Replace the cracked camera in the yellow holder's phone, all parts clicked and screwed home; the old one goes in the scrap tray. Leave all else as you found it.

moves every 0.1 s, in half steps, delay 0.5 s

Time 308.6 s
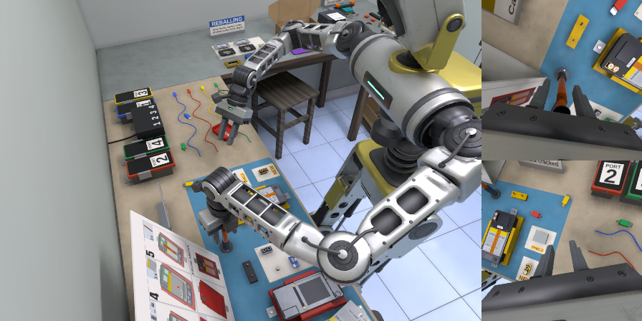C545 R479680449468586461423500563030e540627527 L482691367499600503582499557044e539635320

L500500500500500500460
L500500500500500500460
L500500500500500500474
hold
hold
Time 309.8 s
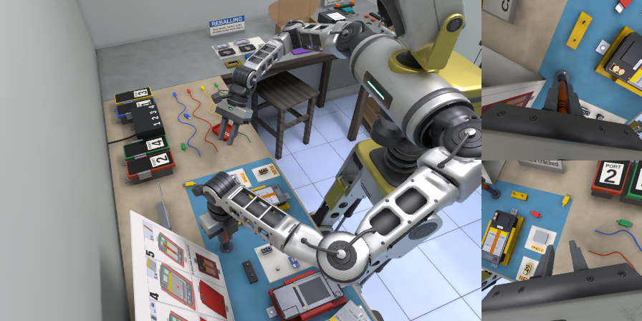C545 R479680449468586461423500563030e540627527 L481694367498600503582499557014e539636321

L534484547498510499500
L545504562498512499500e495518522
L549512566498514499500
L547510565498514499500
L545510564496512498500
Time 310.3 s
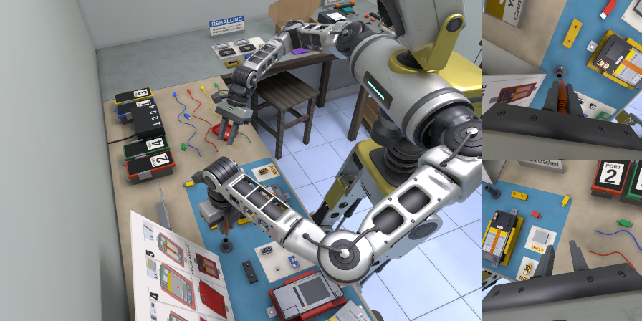C545 R479680449468586461423500563030e540627527 L483682368498600503583500556014e539632319

L541510560496512498500
L531508543499508497500
L520504526501504498500
L510502512
hold
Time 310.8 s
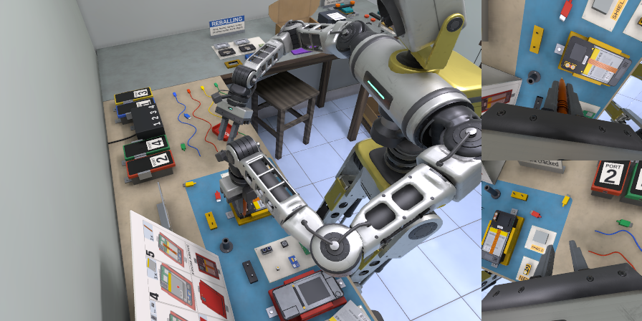C545 R479680449468586461423500563030e540627527 L496683385499600501589500546014e537635324

hold
hold
hold
hold
hold
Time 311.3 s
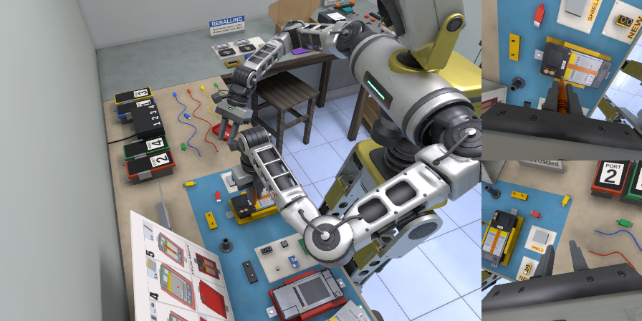C545 R479680449468586461423500563030e540627527 L502685394500600500591500541014e535637330

L500500500500548500500
L500500500500594500500
L500498500500608500500
L500498500500608500500
L500500500500608500500
L500500500500610500500
L500500500500610500500e495484497
L500500500500610500500
L499500502500610500500
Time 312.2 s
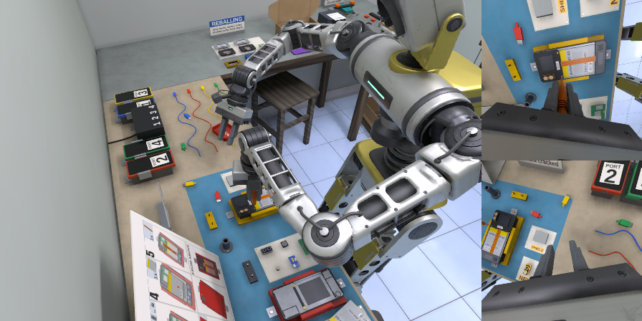C545 R479680449468586461423500563030e540627527 L502685394500600500599500487014e534633329

L499498502500610500500
L500498500500610500500
L500500500500602500500
L500500500500562500500
L500498500500522500500
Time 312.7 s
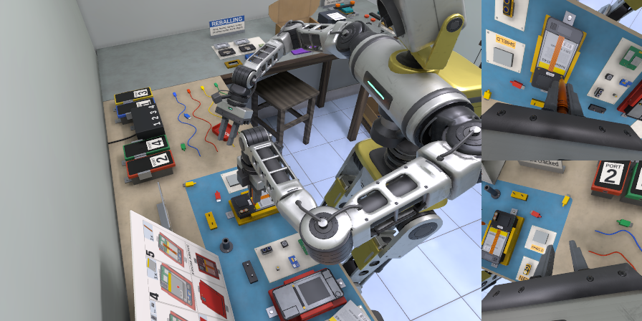C545 R479680449468586461423500563030e540627527 L502685394500600500539500408014e532628328

hold
hold
hold
hold
hold
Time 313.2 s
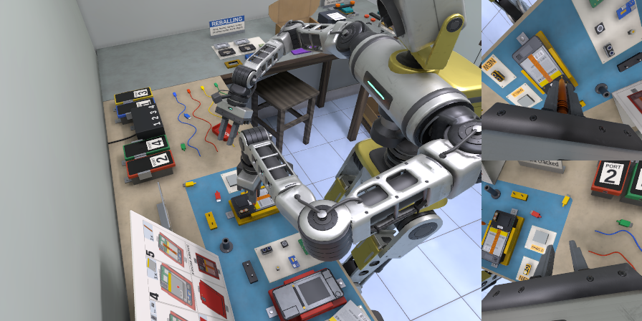C545 R479680449468586461423500563030e540627527 L502685394500600500453500412014e531624328

L500504500
L500508500
L500508500
L499506502
L499504502
L500502500
L500504500
L500506500
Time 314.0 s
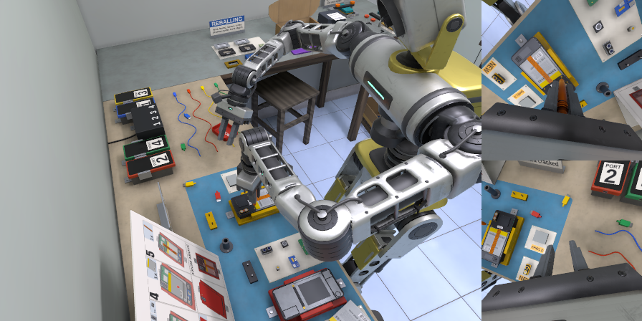C545 R479680449468586461423500563030e540627527 L502685394500600500451500413014e531624328

L500506500
hold
hold
L500506500500454500500e504516500
L500506500500408500500
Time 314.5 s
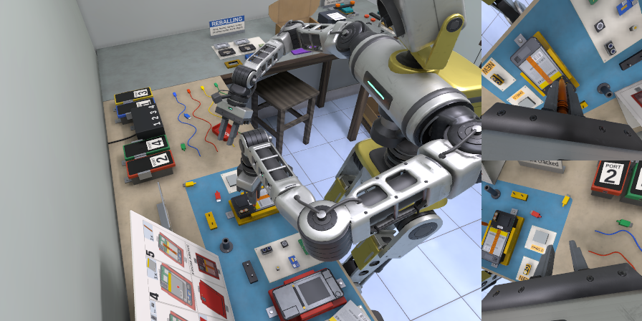C545 R479680449468586461423500563030e540627527 L502686394500600500451500413014e531624328

L500506500500392500500
L500506500500390500500
L500506500502388501500
L501506498502388501500
L500506500503388499500
L500506500501388498500e512530504
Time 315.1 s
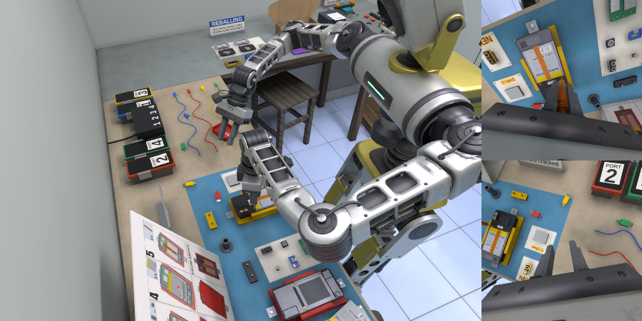C545 R479680449468586461423500563030e540627527 L502686394500600499492499400014e532627328

L500506500500388500500
L500506500500390500500
L500506500500390500500
L500506500502388501500
L500506500502388501500
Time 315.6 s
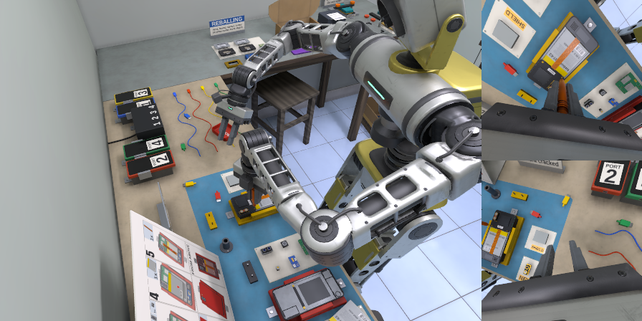C545 R479680449468586461423500563030e540627527 L502686394500600500583500443014e533631329

L500506500500388500500e515532510
L500506500500390500500
L500506500500390500500e508520506
L500506500500388500500e505510503
L500506500500388500500e503504499
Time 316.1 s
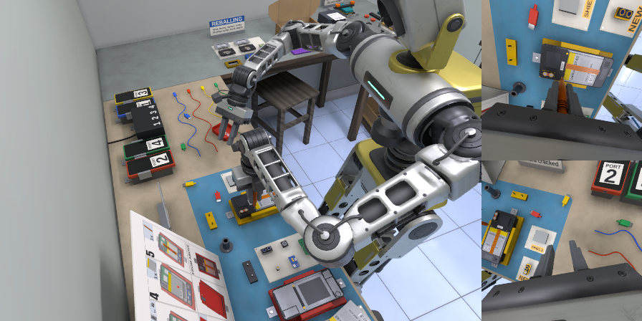C545 R479680449468586461423500563030e540627527 L502686394500600500590500543014e536638330

L500506500500388500500e503504499
L500506500500388500500e499498497
L500506500500390500500
L500506500500390500500e503502499
L500506500500388500500
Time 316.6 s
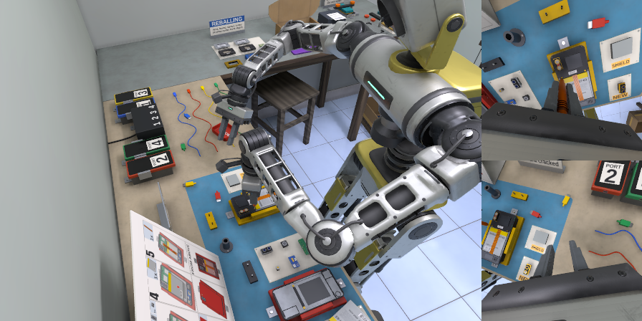C545 R479680449468586461423500563030e540627527 L502686394500600500509500600014e538643333

L500504500500396500500
L500502500500434500500
L500498500500484500500
L500496500500542500500
L500496500500586500500
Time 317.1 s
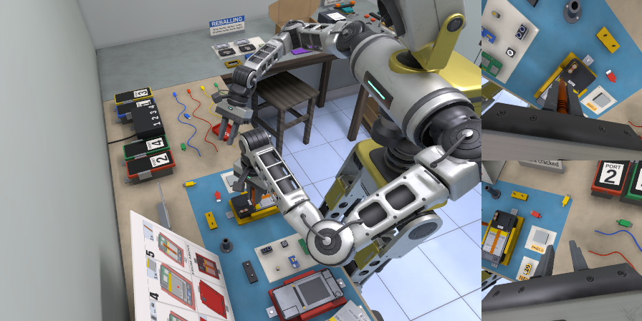C545 R479680449468586461423500563030e540627527 L502686394500600500419500558014e538643333

L500498500500606500500
L500500500500610500500
L500500500501608498500
L500500500501608498500
L500500500502610501500
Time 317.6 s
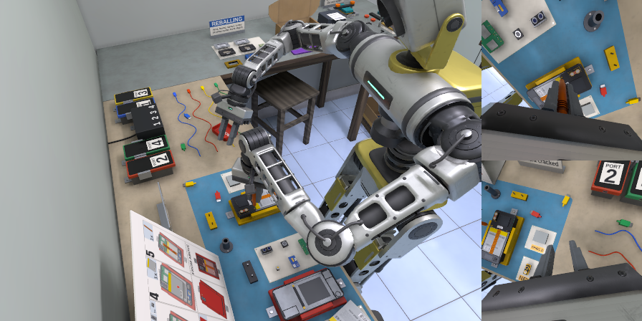C545 R479680449468586461423500563030e540627527 L502686394500600499411500545014e538644333

L501498498502610501500
L501498498500610500500
L500500500500610500500
L498500499500608500500
L498500499500608500500
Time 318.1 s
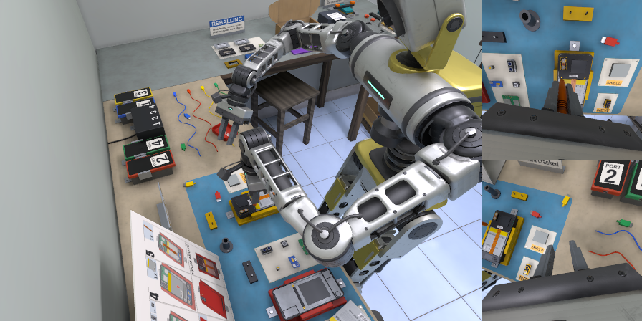C545 R479680449468586461423500563030e540627527 L502686394500600500493500600014e535637331

L500500500500610500500
L500500500500610500500
L500500500500610500500
L500500500500610500500
L499502502500610500500
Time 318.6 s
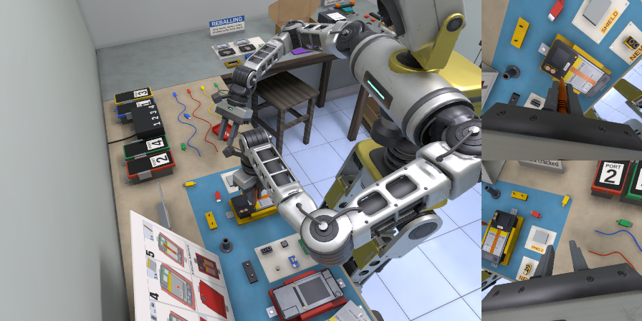C545 R479680449468586461423500563030e540627527 L502686394500600500582500557014e533631329

L500502500500610500500
L500500500500610500500
L500498500500608500500
L500500500500608500500
L499500502500610500500
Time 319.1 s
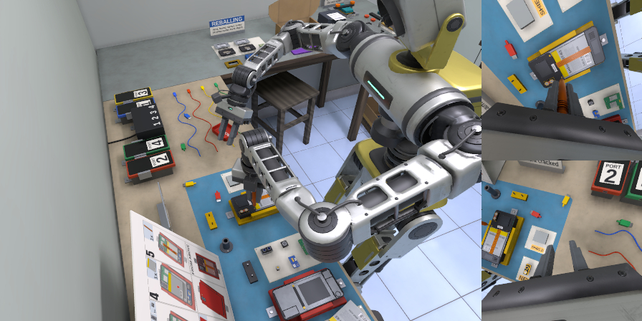C545 R479680449468586461423500563030e540627527 L502686394500600500590500457014e532625328

L500500500498610499500
L500500500498602499500
L500502500500564500500
L500506500
L500506500
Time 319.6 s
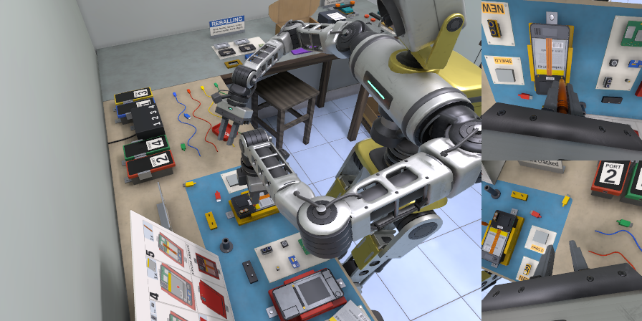C545 R479680449468586461423500563030e540627527 L502686394500600500509500400014e530621328

L500506500500500500500
hold
hold
L500506500500452500500
L500506500500406500500
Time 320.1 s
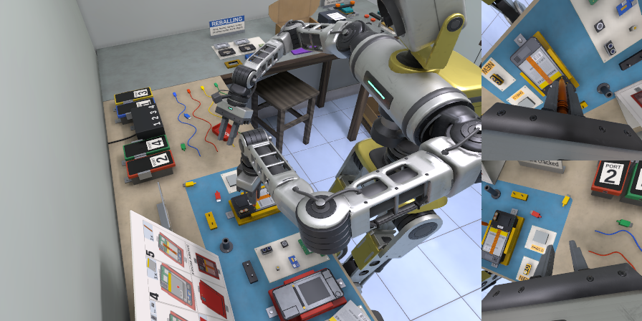C545 R479680449468586461423500563030e540627527 L502686394500600500451500413014e530619329

L500506500500390500500
L501506498502388501500
L501506498502388501500
L500506500500388500500
L500506500500388500500e506526501
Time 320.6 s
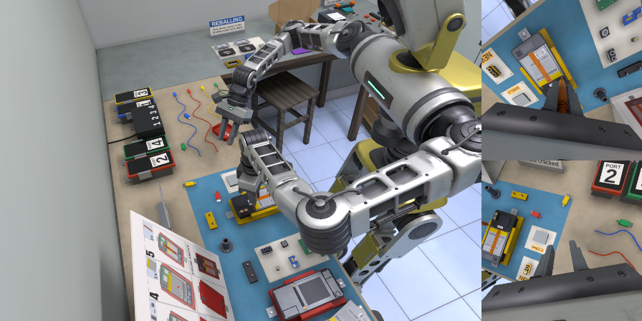C545 R479680449468586461423500563030e540627527 L502686394500600499473499404014e530619329

L500506500500388500500
L500506500502388501500
L500506500502386501500
L500506500500386500500
L500506500500388500500
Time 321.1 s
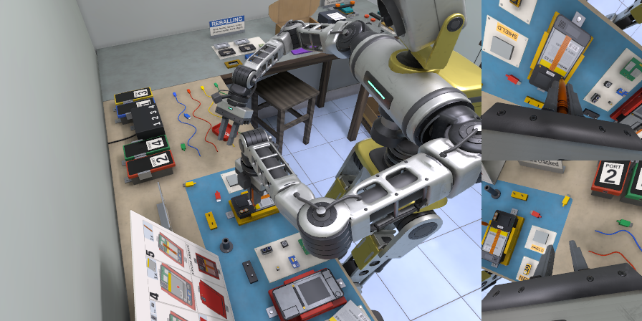C545 R479680449468586461423500563030e540627527 L502686394500600499569500427014e531623328

L500506500500388500500
L500506500502388501500
L500506500500388500500
L500506500500388500500
L500506500500388500500
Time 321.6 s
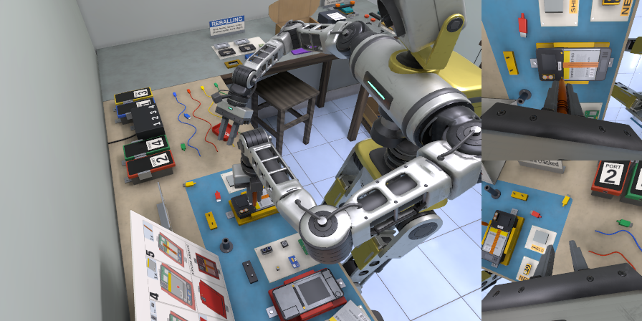C545 R479680449468586461423500563030e540627527 L502686394500600499597500523014e532628329

L500506500500388500500
L500506500500386500500
L500506500500386500500e514534507
L500506500500388500500
L500506500500388500500
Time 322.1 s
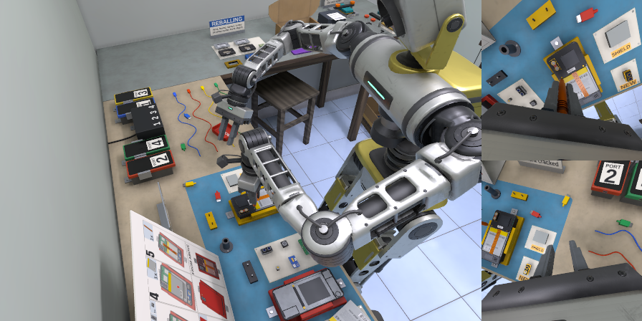C545 R479680449468586461423500563030e540627527 L502686394500600500530500595014e534633329

L500506500500388500500
L500504500500396500500
L500502500500434500500
L500498500500482500500
L500496500500540500500e490474488
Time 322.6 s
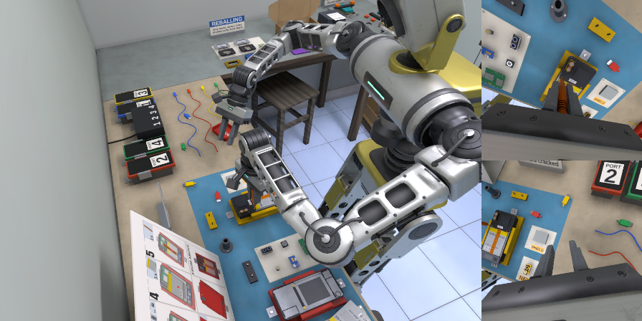C545 R479680449468586461423500563030e540627527 L502686394500600500432500574014e536640331

L500496500500586500500
L500498500500604500500
L500500500500608500500
L500500500500610500500
L500500500500610500500
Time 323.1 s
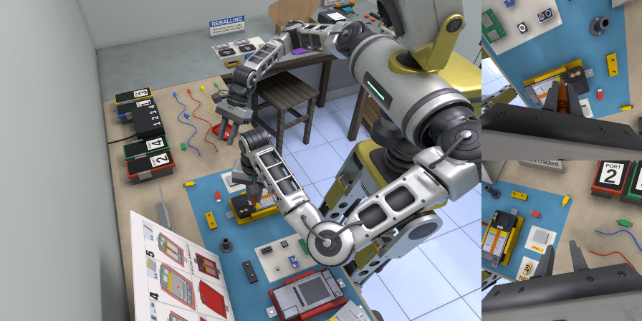C545 R478680449468586461423500563030e540627527 L502686394500600500404500529014e538645333

L501500498500610500500
L501498498500610500500
L500498500501608498500
L500500500501608498500
L498500499500610500500
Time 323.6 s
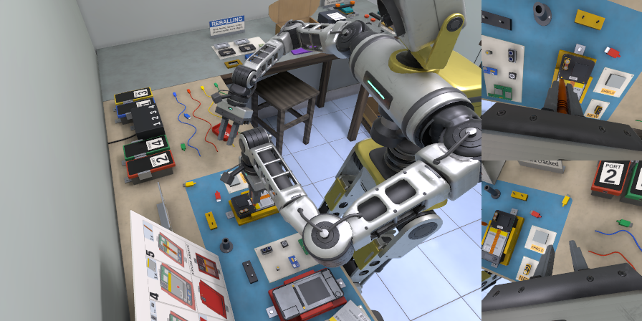C545 R479680449468586461423500563030e540627527 L502686394500600500473500596014e535636330

L500500500500610500500
L500500500500610500500
L499500502500610500500
L500500500500610500500
L500500500500610500500
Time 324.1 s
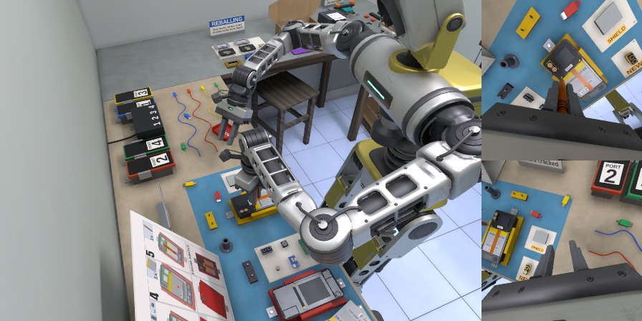C545 R479680449468586461423500563030e540627527 L502686394500600500569500573014e533630329

L500502500501610498500
L500502500501610498500
L500500500500608500500
L500500500500608500500
L499500502500610500500
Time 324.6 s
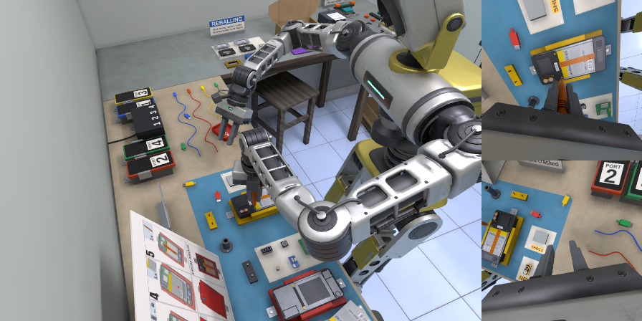C545 R479680449468586461423500563030e540627527 L502686394500600500597500477014e531625328

L500500500500610500500
L500500500500610500500
L500500500500602500500
L500502500500564500500
L500504500500522500500
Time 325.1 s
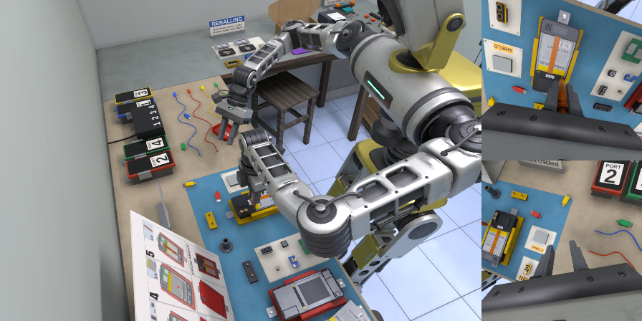C545 R479680449468586461423500563030e540627527 L502686394500600500529500404014e530621328

L500506500
hold
hold
L500506500500454500500
L500506500500406500500
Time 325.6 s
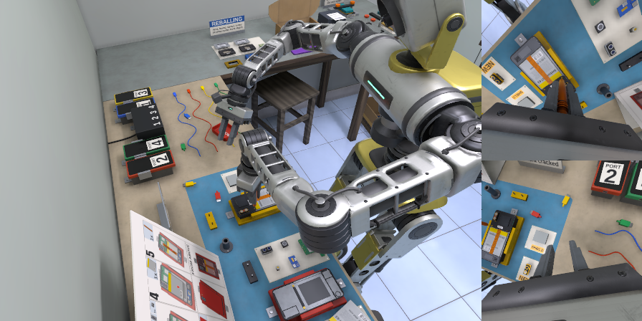C545 R479680449468586461423500563030e540627527 L502686394500600500451500413014e529618329

L500506500500390500500
L501506498500388500500
L501506498502388501500
L501506498502388501500
L500506500500388500500
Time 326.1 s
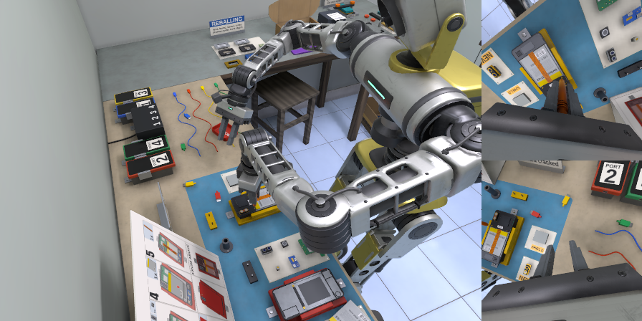C545 R479680449468586461423500563030e540627527 L502686394500600500472500404014e529618329

L500506500500388500500
L500506500500388500500
L500506500500388500500
L500506500500386500500
L500506500502386501500
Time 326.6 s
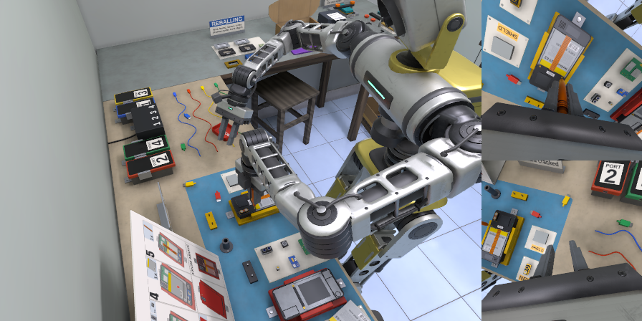C545 R479680449468586461423500563030e540627527 L502686394500600500569500427014e530622328

L500506500502388501500
L500506500500388500500
L500506500500388500500
L500506500500388500500
L500506500502388501500e512532504
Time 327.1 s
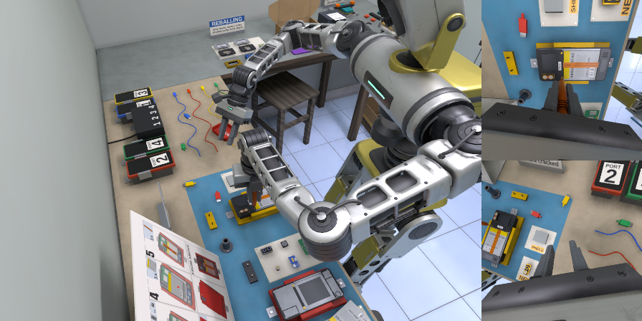C545 R479680449468586461423500563030e540627527 L502686394500600499597500523014e531626329

L500506500500388500500
L500506500500388500500
L500506500500388500500
L500506500500388500500
L500506500500386500500
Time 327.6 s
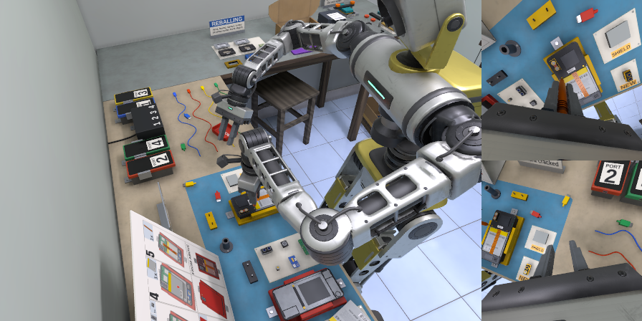C545 R479680449468586461423500563030e540627527 L502686394500600500530500596014e533631329

L500506500500386500500
L500504500500396500500
L500502500500434500500
L500498500500482500500
L500496500500540500500
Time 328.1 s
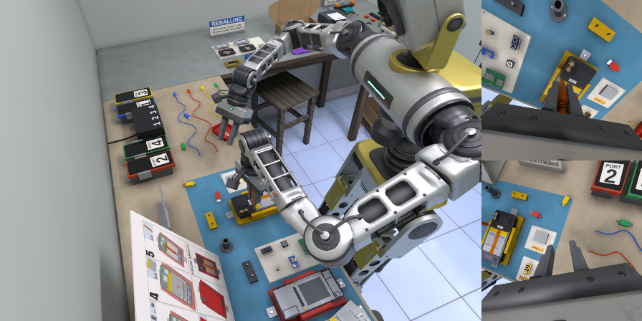C545 R479680449468586461423500563030e540627527 L502686394500600500433500574014e536638331

L500496500500586500500
L500498500500604500500
L500500500502608501500
L500500500502608501500
L500500500500608500500
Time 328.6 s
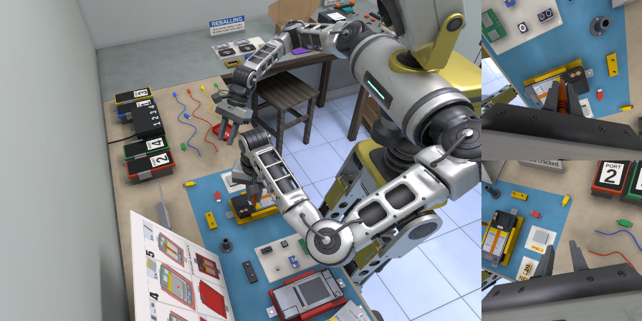C545 R479680449468586461423500563030e540627527 L502686394500600500404500529014e537642332

L500500500500608500500
L501500498500608500500
L501500498500608500500
L500500500500608500500
L500500500500608500500
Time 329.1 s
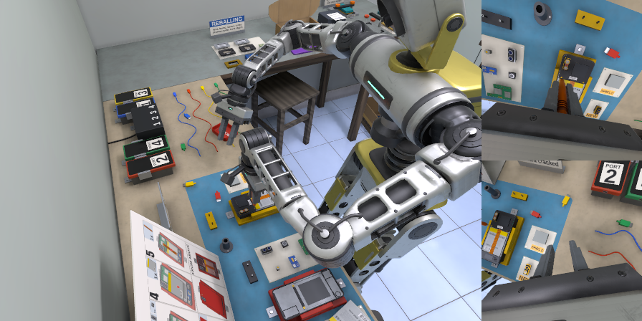C545 R479680449468586461423500563030e540627527 L502686394500600500471500596014e535636330

L500500500500610500500
L500502500500610500500
L500500500500608500500
L500500500500608500500
L497500501500608500500
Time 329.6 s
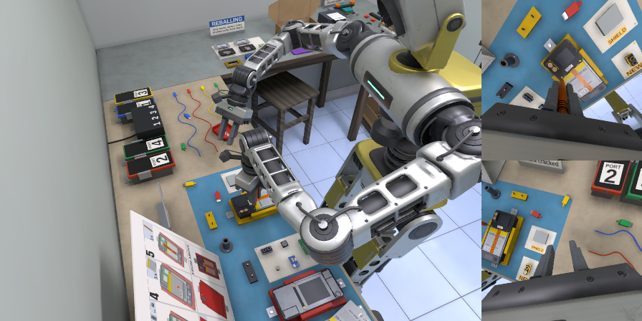C545 R479680449468586461423500563030e540627527 L502686394500600500567500574014e533630328

L500500500500608500500
L500500500500608500500
L500500500500608500500
L500500500500602500500
L500502500500564500500
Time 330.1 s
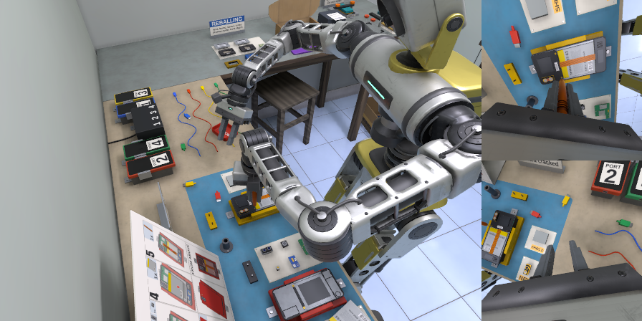C545 R479680449468586461423500563030e540627527 L502686394500600500598500480014e531625328

L500506500
hold
L500506500500500500500
hold
hold
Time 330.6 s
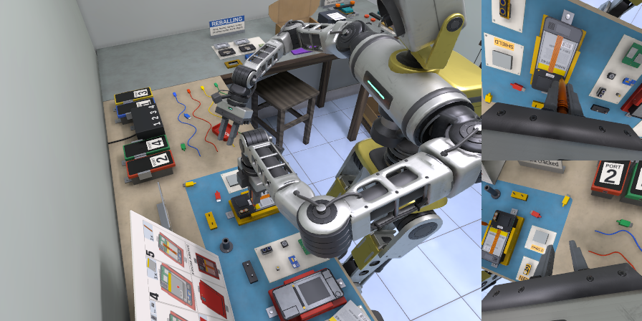C545 R479680449468586461423500563030e540627527 L502686394500600500539500408014e530621328

L500506500500454500500
L500506500500410500500
L500506500500394500500
L500506500500392500500
L500506500500392500500
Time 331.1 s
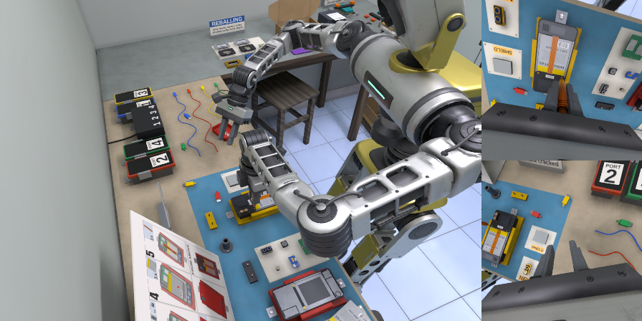C545 R479680449468586461423500563030e540627527 L502686394500600500535500406014e530621328

L500506500500392500500
L500506500502392501500e510530498
L500506500502392501500
L500506500500392500500
L500506500500392500500
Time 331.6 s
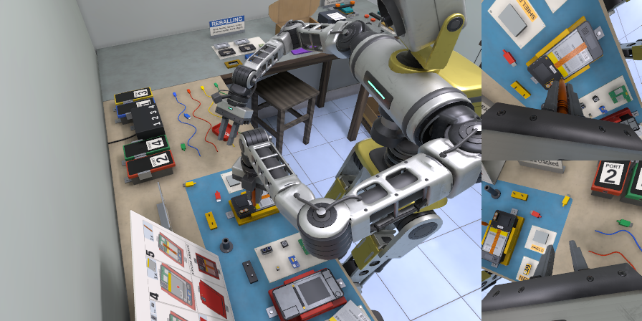C545 R479680449468586461423500563030e540627527 L502686394500600499593500462014e531623328

L500506500500392500500
L500506500502392501500
L500506500502392501500
L500506500500392500500
L500506500500392500500
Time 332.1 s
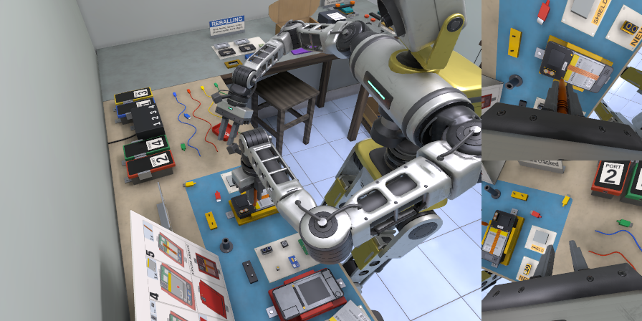C545 R479680449468586461423500563030e540627527 L502686394500600499582500557014e532629329

L500506500500392500500
L500506500500392500500
L500506500500392500500
L500506500502392501500
L500504500502398501500
